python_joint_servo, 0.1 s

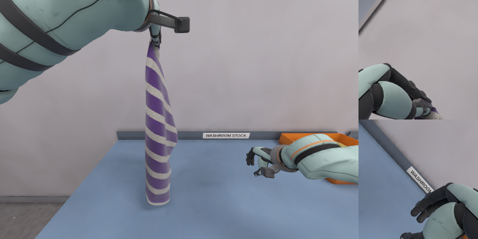R joints 106 94 -84 131 83 -73 93, 513 -256 1009, 17 1 -99, 99 0 17, 26, tips 12 20 105, 18 59 105, 3 59 106. L joints 128 51 -56 94 68 -103 96, 578 57 1392, 82 0 -57, -57 0 -82, 0, tips 12 -34 105, 18 -40 105, 3 -41 106. Torso joints 177. Base. Head 0 12. Camera 204 -2 1328, 91 0 -40, 0 -100 0
right.servo_j([1.855, 1.634, -1.462, 2.282, 1.441, -1.276, 1.620])
right.gripper.move(0.026)
right.move_thumb(0.012, 0.020, 0.105)
right.move_index(0.018, 0.059, 0.105)
right.move_middle(0.003, 0.059, 0.106)
left.servo_j([2.232, 0.885, -0.976, 1.642, 1.186, -1.801, 1.682])
left.gripper.move(0.000)
left.move_thumb(0.012, -0.034, 0.105)
left.move_index(0.018, -0.040, 0.105)
left.move_middle(0.003, -0.041, 0.106)
torso.move(0.177)
base.move(0.000, 0.000, 0.000)
head.move(0.000, 0.201)

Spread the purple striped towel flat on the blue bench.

right.servo_j([1.857, 1.629, -1.462, 2.281, 1.442, -1.281, 1.624])
right.gripper.move(0.027)
right.move_thumb(0.012, 0.020, 0.104)
left.servo_j([2.229, 0.890, -0.974, 1.648, 1.187, -1.801, 1.684])
left.move_thumb(0.019, -0.073, 0.080)
left.move_index(0.014, -0.014, 0.089)
left.move_middle(0.004, -0.027, 0.097)
base.move(0.000, -0.057, 0.000)
